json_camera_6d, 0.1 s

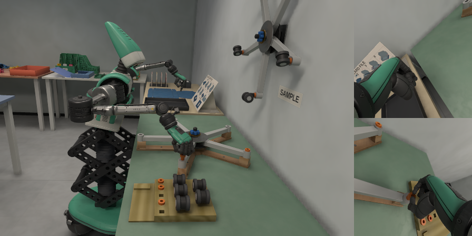R 24 164 1066, -5 95 31, 87 19 -45, 0, tips 18 36 106, 19 58 107, 6 44 74, -10 40 66, -22 39 60. L 30 -222 1920, -6 95 30, -100 -6 0, 0, tips 21 -44 80, 18 -48 125, 6 -44 74, -10 -40 66, -22 -39 60. Base. Camera 590, 6 -95 -31
{"right": {"position": [0.024, 0.164, 1.066], "rotation": [0.486, -0.243, 0.839, 0.872, 0.193, -0.449], "gripper": 0.000, "thumb": [0.018, 0.036, 0.106], "index": [0.019, 0.058, 0.107], "middle": [0.006, 0.044, 0.074], "ring": [-0.010, 0.040, 0.066], "little": [-0.022, 0.039, 0.060]}, "left": {"position": [0.030, -0.222, 1.920], "rotation": [-0.020, 0.304, -0.952, -0.998, -0.061, 0.001], "gripper": 0.000, "thumb": [0.021, -0.044, 0.080], "index": [0.018, -0.048, 0.125], "middle": [0.006, -0.044, 0.074], "ring": [-0.010, -0.040, 0.066], "little": [-0.022, -0.039, 0.060]}, "base": [0.000, 0.000, 0.000]}

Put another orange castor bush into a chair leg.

{"right": {"position": [0.023, 0.180, 1.070], "rotation": [0.487, -0.241, 0.840, 0.872, 0.200, -0.448], "gripper": 0.001, "thumb": [0.018, 0.035, 0.107], "index": [0.018, 0.059, 0.108], "middle": [0.006, 0.044, 0.074], "ring": [-0.010, 0.040, 0.066], "little": [-0.021, 0.039, 0.060]}, "left": {"position": [0.031, -0.222, 1.920], "rotation": [-0.020, 0.305, -0.952, -0.998, -0.063, 0.001], "gripper": 0.000, "thumb": [0.021, -0.045, 0.080], "index": [0.018, -0.048, 0.125], "middle": [0.007, -0.044, 0.074], "ring": [-0.010, -0.040, 0.067], "little": [-0.022, -0.038, 0.060]}, "base": [0.000, 0.000, 0.000]}
